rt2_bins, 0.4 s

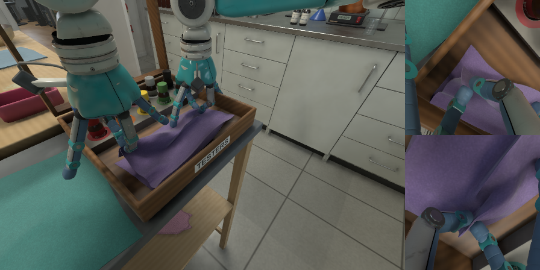R 482 -211 882, 2 -3 -100, 95 32 1, 0, tips 0 -8 121, 79 0 120, 0 5 119, -84 0 118. L 396 -31 920, 0 0 -100, 95 32 0, 0, tips 0 4 123, 83 0 119, 0 -9 123, -81 0 120. Base. Head -29 41. Camera 150 -40 1124, 66 -36 -66, -48 -88 0

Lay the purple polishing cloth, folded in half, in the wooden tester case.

0 128 127 132 128 128 128 255 128 128 128 128 128 128 128 128 128 128 128 128 128 128 128 128 128 128 255 128 128 128 128 128 128 128 128 128 128 128 128 128 128 128 128 128
